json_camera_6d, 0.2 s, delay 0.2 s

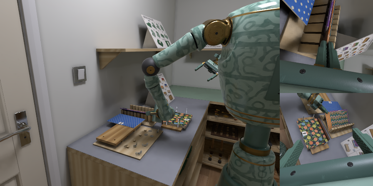R 453 -135 1217, -81 56 -17, -57 -68 47, 110. L 83 138 1148, -33 11 94, 20 -96 18, 3. Base. Camera 507, 0 -97 -25
{"right": {"position": [0.453, -0.135, 1.217], "rotation": [-0.145, -0.477, -0.867, -0.571, -0.675, 0.467], "gripper": 0.110}, "left": {"position": [0.083, 0.138, 1.148], "rotation": [-0.920, -0.253, -0.298, 0.204, -0.961, 0.185], "gripper": 0.003}, "base": [0.000, 0.000, 0.000]}

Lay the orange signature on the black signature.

{"right": {"position": [0.452, -0.135, 1.217], "rotation": [-0.145, -0.477, -0.867, -0.571, -0.675, 0.467], "gripper": 0.110}, "left": {"position": [0.068, 0.128, 1.112], "rotation": [-0.921, -0.250, -0.298, 0.201, -0.962, 0.184], "gripper": 0.000}, "base": [0.000, 0.000, 0.000]}
